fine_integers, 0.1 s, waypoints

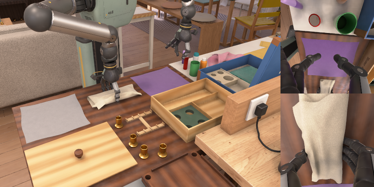R 355 -255 820, 0 1 -100, -97 26 0, 81, tips 0 -56 144, 23 44 147, 0 43 147, -23 43 147. L 452 160 925, -2 -9 -100, 97 -26 0, 30, tips 0 25 144, 23 -102 129, 0 -23 147, -23 -102 129. Base. Camera 1177 -901 1505, -58 60 -55, 72 70 0
35471,-25489,81996,-19145,24854,96,8095,0,-5550,14436,2303,4427,14683,0,4315,14692,-2303,4296,14705,45176,15954,92539,24457,18776,-1126,3022,0,2497,14444,2303,-10236,12946,0,-2294,14659,-2303,-10250,12933,0,0,0

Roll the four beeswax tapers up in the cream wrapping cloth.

35402,-25552,81992,-19254,24769,81,6627,0,-4511,14478,2303,4183,14675,0,3850,14677,-2303,3795,14653,45195,15954,92530,24446,18767,-1136,3025,0,2512,14439,2303,-10256,12952,0,-2305,14653,-2303,-10245,12942,-5,-9,-2
